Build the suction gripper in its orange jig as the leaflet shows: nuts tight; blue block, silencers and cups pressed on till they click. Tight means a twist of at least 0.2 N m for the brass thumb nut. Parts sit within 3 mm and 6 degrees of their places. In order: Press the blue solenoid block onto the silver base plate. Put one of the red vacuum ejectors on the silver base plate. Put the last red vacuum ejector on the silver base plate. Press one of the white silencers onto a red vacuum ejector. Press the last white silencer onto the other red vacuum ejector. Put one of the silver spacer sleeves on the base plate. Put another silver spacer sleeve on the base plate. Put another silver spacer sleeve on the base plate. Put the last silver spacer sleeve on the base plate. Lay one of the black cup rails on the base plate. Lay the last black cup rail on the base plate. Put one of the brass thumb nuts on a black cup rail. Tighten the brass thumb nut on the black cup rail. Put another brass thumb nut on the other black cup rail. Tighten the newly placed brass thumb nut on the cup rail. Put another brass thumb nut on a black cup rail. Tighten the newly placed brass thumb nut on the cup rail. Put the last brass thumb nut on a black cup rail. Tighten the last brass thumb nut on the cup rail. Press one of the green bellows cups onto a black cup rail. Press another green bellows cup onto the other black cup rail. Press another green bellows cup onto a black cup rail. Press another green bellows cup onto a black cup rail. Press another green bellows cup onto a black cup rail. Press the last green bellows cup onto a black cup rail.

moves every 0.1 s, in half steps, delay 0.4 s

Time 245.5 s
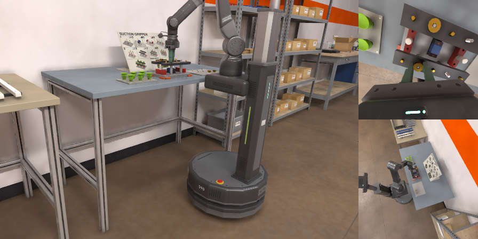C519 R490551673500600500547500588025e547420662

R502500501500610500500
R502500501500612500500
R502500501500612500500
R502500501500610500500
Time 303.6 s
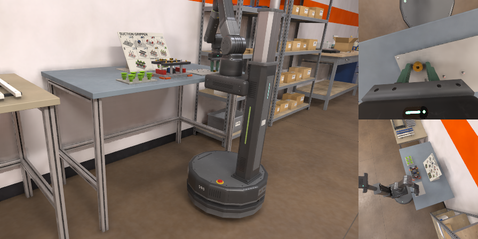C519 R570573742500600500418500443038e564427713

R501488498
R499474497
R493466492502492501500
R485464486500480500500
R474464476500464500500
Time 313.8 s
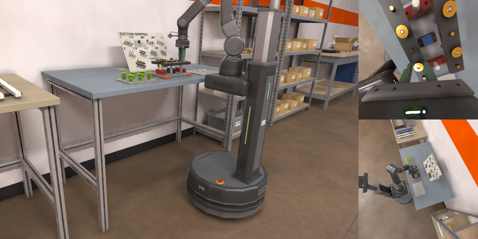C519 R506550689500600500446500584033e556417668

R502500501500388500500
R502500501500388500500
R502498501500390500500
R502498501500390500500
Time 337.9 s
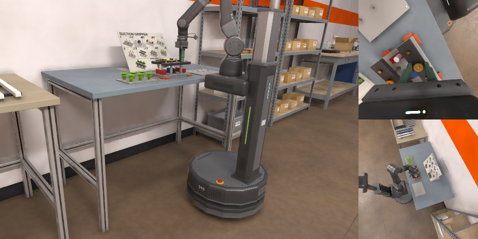C519 R506551689500600500536500407033e556417668

hold
hold
R502500501500500500467
hold
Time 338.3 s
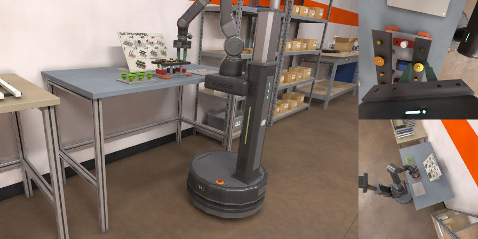C519 R506551689500600500587500450033e556417668

hold
hold
R502500501500508500500
R502500501500542500500
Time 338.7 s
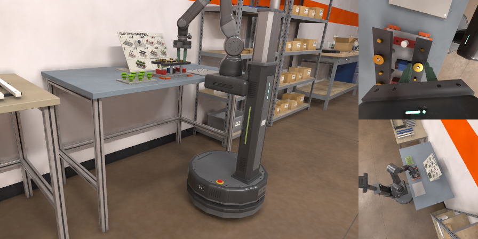C519 R506551689500600500588500452031e556417668

R502500501500578500500
R502500501500594500500
R502500501500598500500
R502500501500598500500
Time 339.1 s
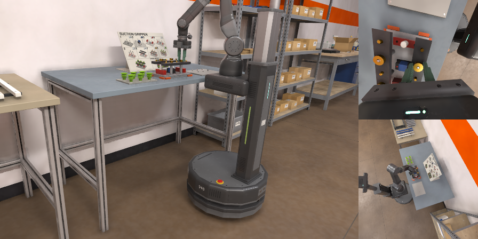C519 R506551689500600500584500446025e556417668

R502500501500598500500
R502500501500598500500
R502498501500598500500
R502500501500598500500
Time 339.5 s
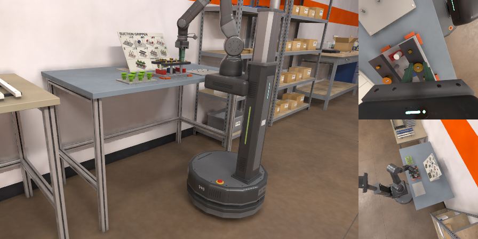C519 R506551689500600500530500404025e556417668

R502500501500596500500
R502498501500596500500
R502498501500598500500
R502498501500598500500
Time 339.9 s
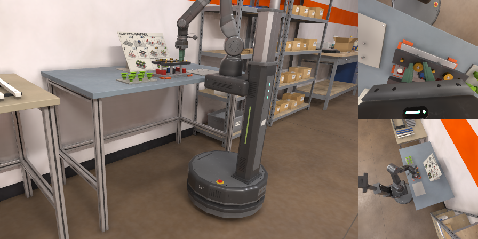C519 R506551689500600500458500409025e556417668

R502498501500596500500
R502498501500584500500
R502498501500574500500
R502498501500568500500
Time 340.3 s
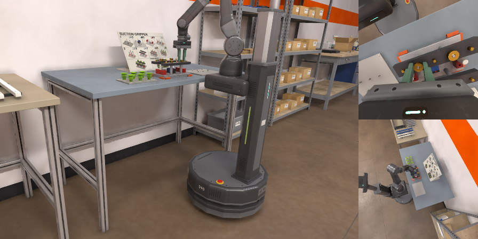C519 R506551689500600500408500461025e555417668

R502498501500564500500
R502498501500548500500
R502500501500532500500
R502500501500524500500
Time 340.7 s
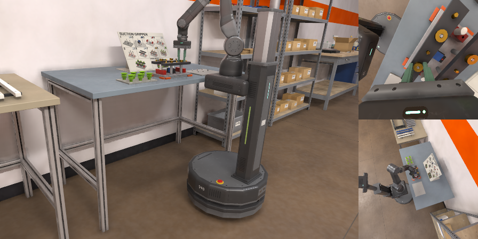C519 R506551689500600500402500521025e555417668

R502500501500522500500
R500500500500520500500
R500500500500524500500
R500500500500542500500
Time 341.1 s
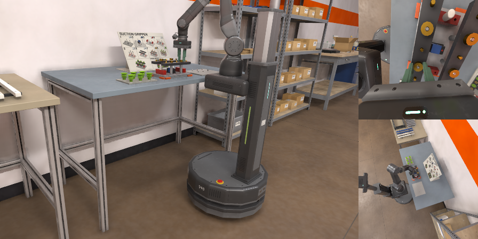C519 R506551689500600500414500551024e555417668

R500500500500556500500
R500500500500548500500
R502500501500486500500
hold
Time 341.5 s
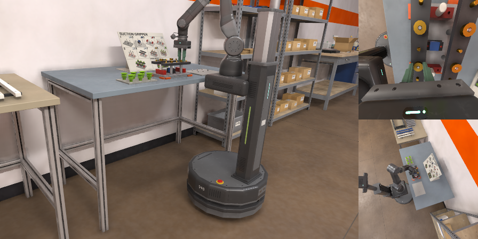C519 R507551689500600500425501566023e555417668

hold
hold
hold
R502500501500516500500
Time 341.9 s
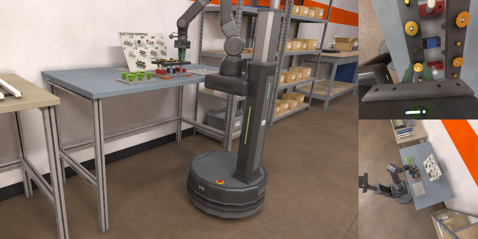C519 R506551689501600500433501574024e555417668

R500500500500532500500
R500500500500528500500
hold
hold
R502500501500502500528
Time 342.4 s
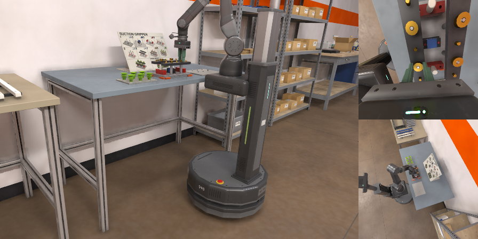C519 R507551689501600500437500578024e555417668

hold
hold
hold
hold
hold
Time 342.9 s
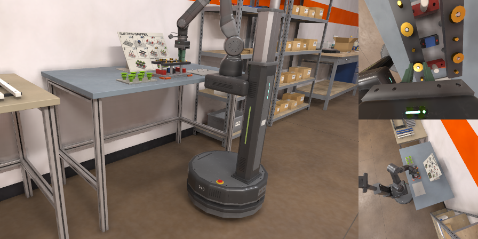C519 R506551689501600500444501583024e555417668

R500498500
R500490500
R500484500
R490482493499490502500
R477480484501480503500
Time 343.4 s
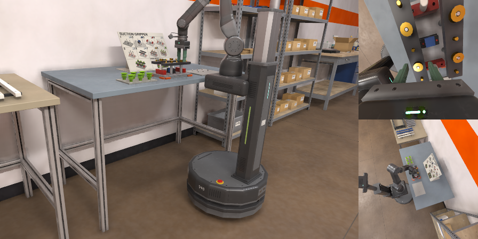C519 R506551689501600500444501583052e555417668

R458482472502464501500
R443486463500450500500
R426492452498438499500
R416496445500428500500
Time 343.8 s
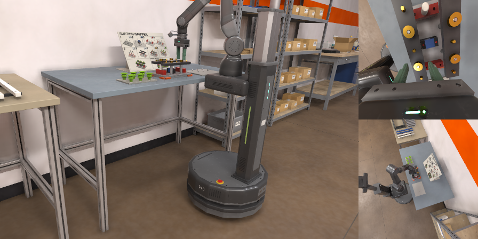C519 R505548688500600500440500580052e557417667

R410500442500424500500
R409500441500422500500
R409504441497422501500
R413508441497424501500
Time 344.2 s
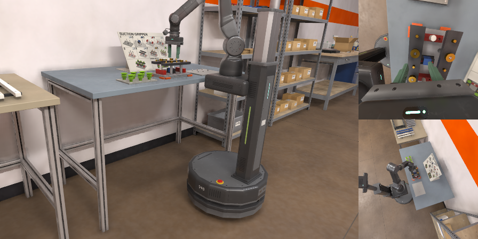C519 R491546679500600500414500550052e553418665

R418512446499428502500
R423516448499432502500
R433520455500440500500
R443524463500450500500
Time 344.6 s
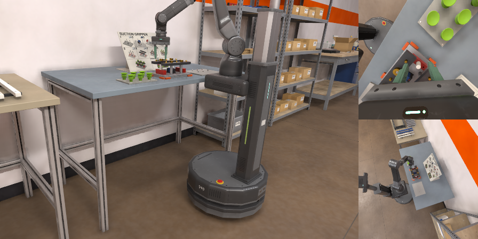C519 R471547666500600500400500494052e539423659

R456528471499462502500
R468530479499470502500
R479530485499480502500
R486530488499488502500
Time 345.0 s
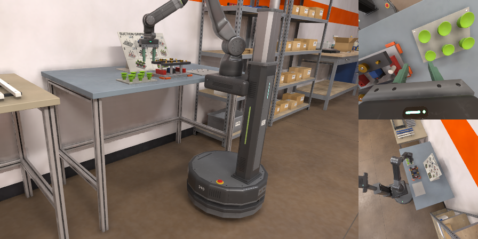C519 R454551655501600500415501448052e526431653

R494524495500492500500
R498514499
R500506500
R502502501
